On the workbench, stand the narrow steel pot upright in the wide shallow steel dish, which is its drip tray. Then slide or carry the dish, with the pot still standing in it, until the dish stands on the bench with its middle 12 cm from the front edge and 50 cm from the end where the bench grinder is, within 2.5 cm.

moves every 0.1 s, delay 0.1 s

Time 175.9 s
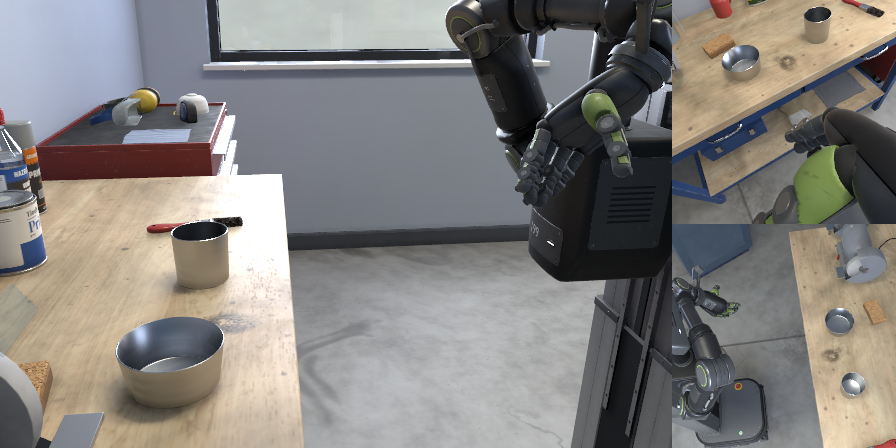C520 R561542400482569430432543560084t516498613i525600610m507602614r489602610l471598591e555505485

hold
R493498499498498502500
R483495498495495505500
R473493496493491507500
R466491496491489509500
R462490495489488510500
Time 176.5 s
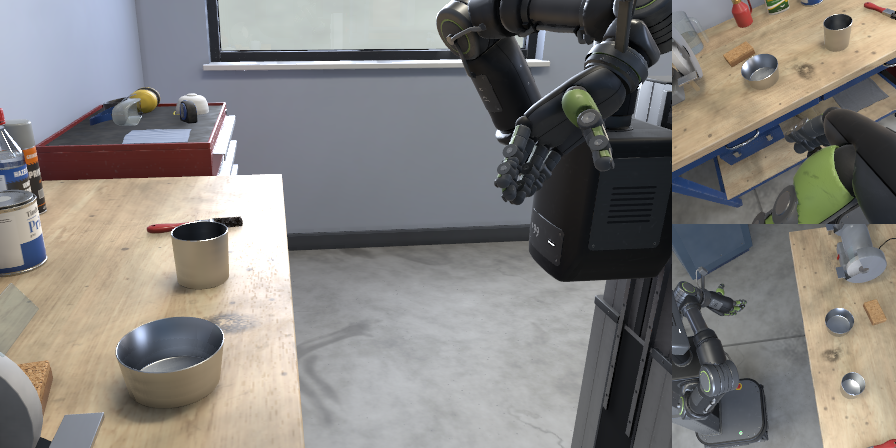C520 R552539398484561422423541548084t516498613i525600610m507602614r489602610l471598591e550507491

R461489495489488511500
R464490495490489510500
R469491495491490509500
R479494496493493506500
R490497498
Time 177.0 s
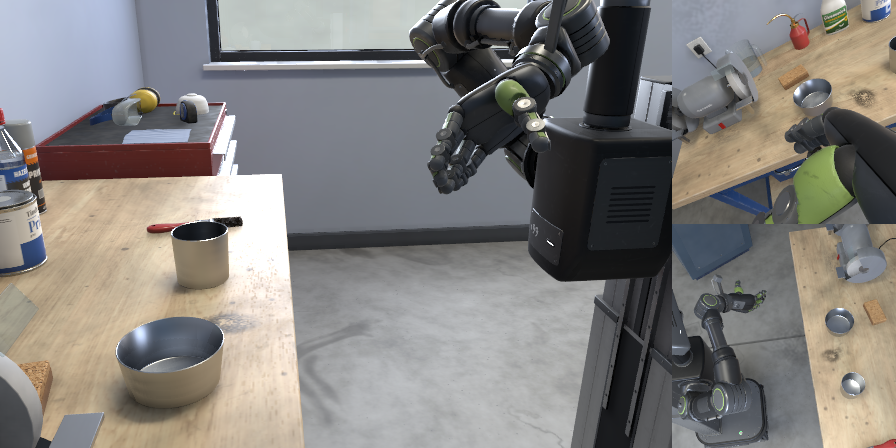C520 R535534395491545411410534526084t516498613i525600610m507602614r489602610l471598591e543513503

R499499499499500501500
hold
hold
hold
hold
Rt500499500i500501500
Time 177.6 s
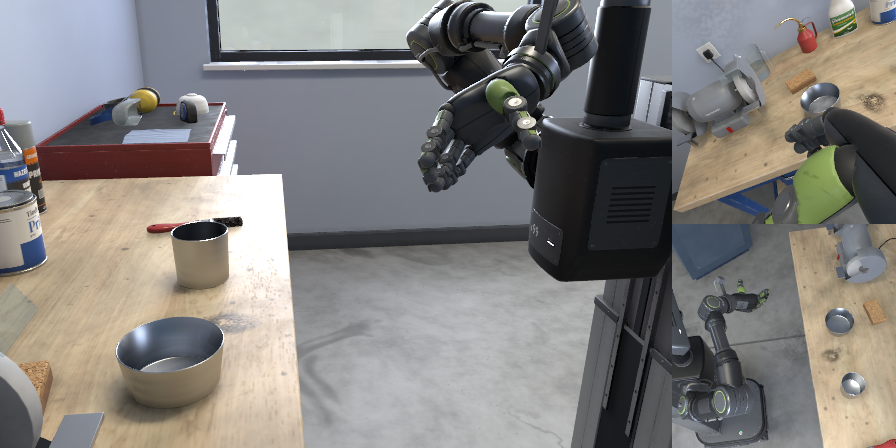C520 R535534395491544411410534526084t516498613i525600610m507602614r489602610l471598591e543513503

Rt500496499i500506498m500503499r500502499
Rt500490497i500512494m500508496r500506497l499503498
Rt500487494i500512493m500509494r500510495l498507495
Rt500487494i500510492m500511492r500511493l498510493
Rt500492496i500506495m500509494l497511491
Rr500505496
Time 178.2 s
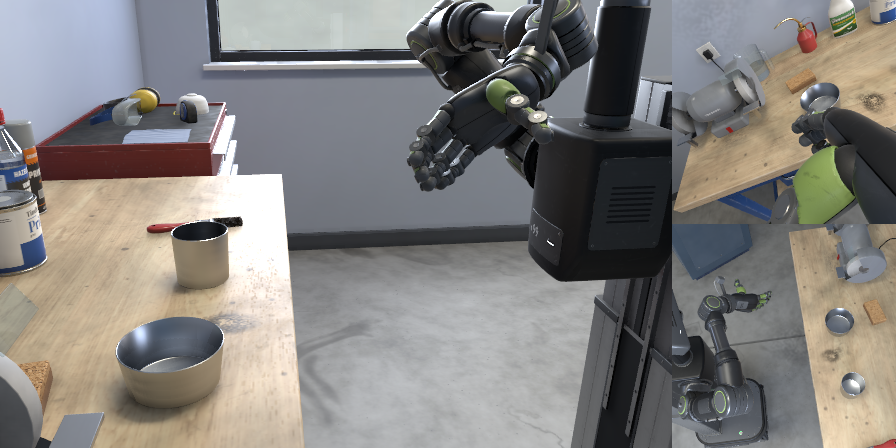C520 R535534395491544411410534526084t516483607i525614601m507614607r488613604l469606585e543513503

Rr500504497
hold
R494501508501500501500l500501499
R484504520502500502500r500501499
R473507533503501503500
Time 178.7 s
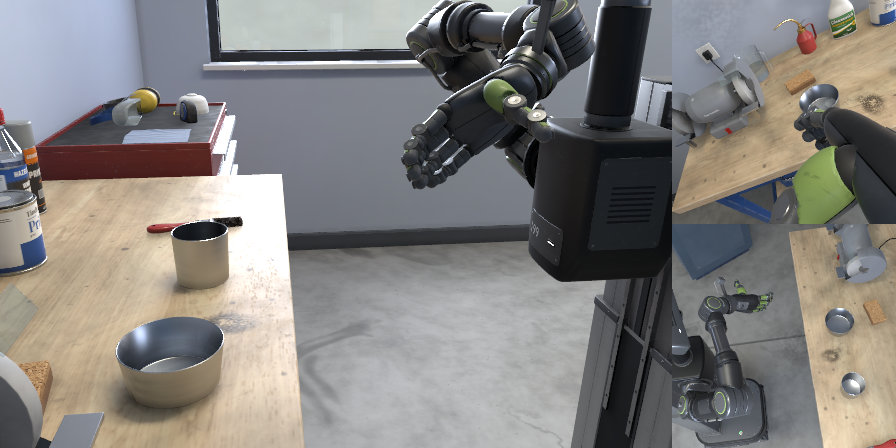C520 R532535398490545411409532526084t516482607i525615600m507617605r488617601l467610581e542514507

R467509541503501504500
R464509545504501505500
R463510546505502505500
R464510545504502504500
R464510544504502504500
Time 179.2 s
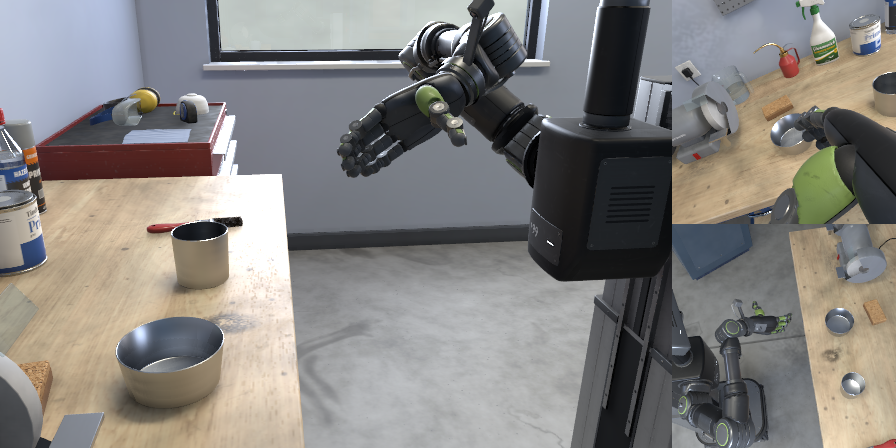C520 R514540421485549414408523530084t516482607i525615600m507617605r488617600l467611580e543524528

R463510546505502504500
R464510545505502505500
R464510544504502505500
R464510544504502505500
R463510545504502504500
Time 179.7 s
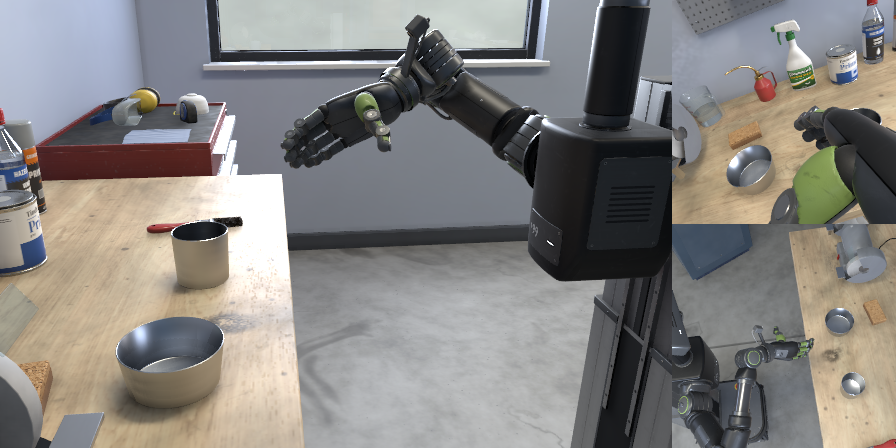C520 R495545444478554419407514534084t516482607i525615600m507617605r488617600l467611580e551537545

R464510545504501504500
R464510544504501504500
R464510544505502505500
R463511544505502505500
R463514542505502505500
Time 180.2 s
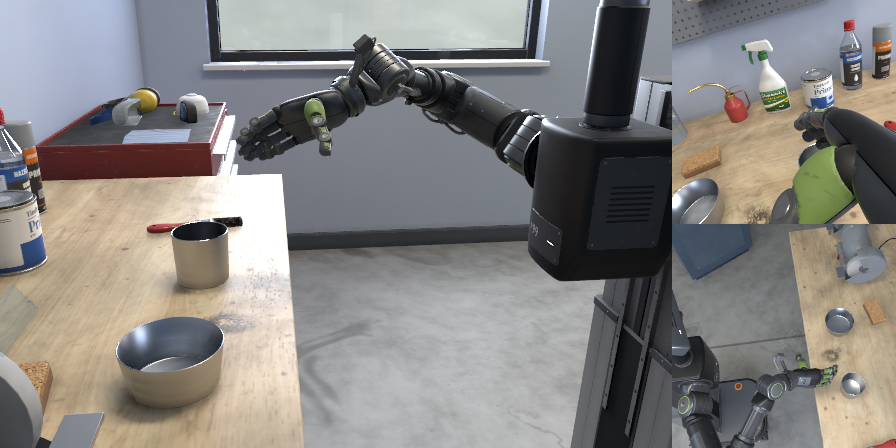C520 R476551467473558423407504536084t516482607i525615600m507617605r488617600l467611580e559546553

R462521537505502505500
R461528531505503506500
R461536521505503507500
R463542513505502507500e487509495
R469541506505502506500e483509492
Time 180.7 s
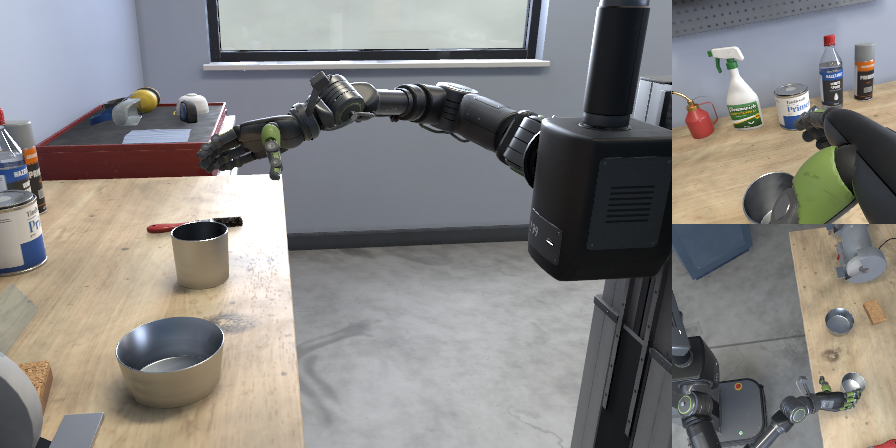C520 R456566482464561429408491539084t516482607i525615600m507617605r488617600l467611580e557551553

R476533502504502504500
R486520499502502503500
R494509498501501502500
hold
hold
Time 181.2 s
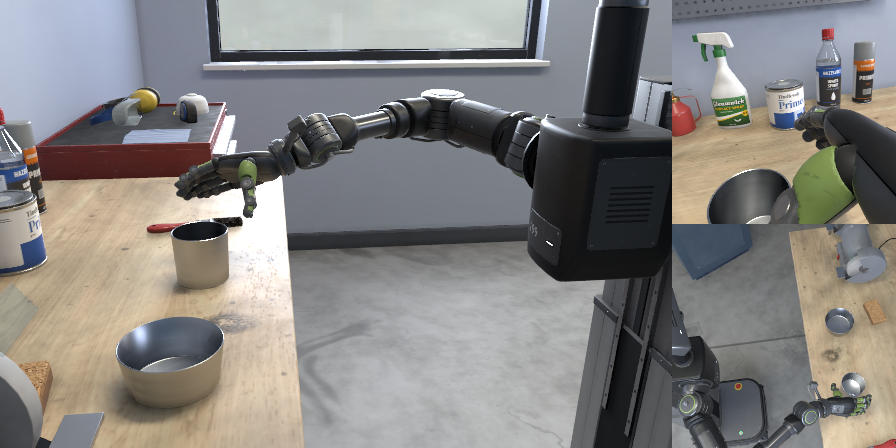C520 R448576483460562433410485540084t516482607i525615600m507617605r488617600l467611580e553552550

hold
hold
hold
R502498497
hold
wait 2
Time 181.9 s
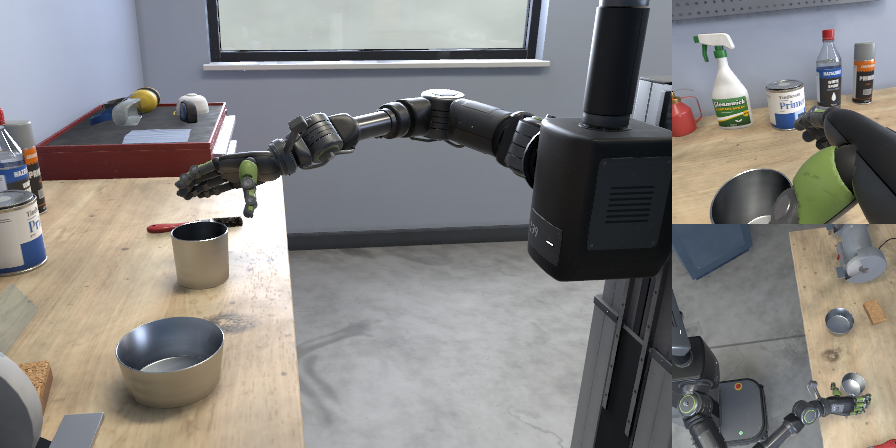C520 R449576482460562433410485540084t516482607i525615600m507617605r488617600l467611580e553552550

R498507491
R495515483
R493520479
R492519481
R493517485
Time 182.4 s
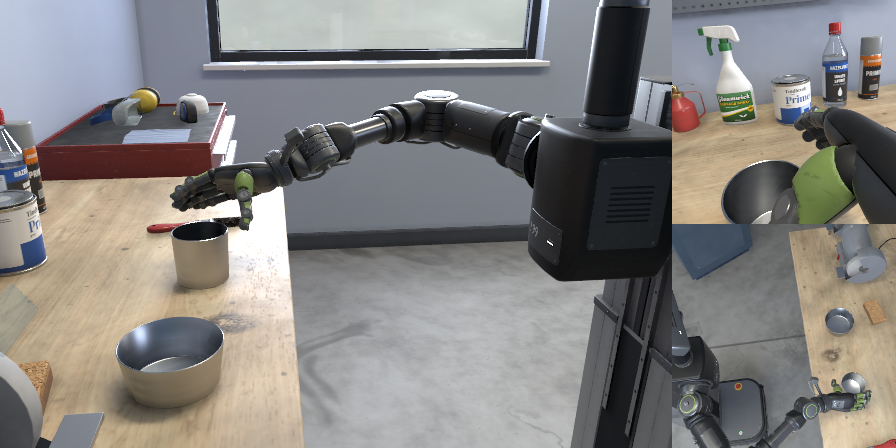C520 R446582476460562433409485540084t516482607i525615600m507617605r488617600l467611580e547554547

R495515487
R497508492
R499503496
hold
hold
